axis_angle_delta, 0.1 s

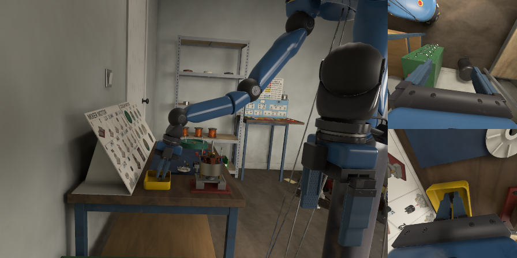R 631 -30 25, 25 8 -97, -97 3 -24, 11. L 345 511 166, 0 0 -100, 0 100 0, 94. Base. Camera 589 849 350, -8 -98 -16, -100 7 6

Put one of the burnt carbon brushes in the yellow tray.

right position: 0.0 0.0 0.0; gripper: 2.2
left position: 0.0 0.0 0.0
base: 0.0 0.0 0.0
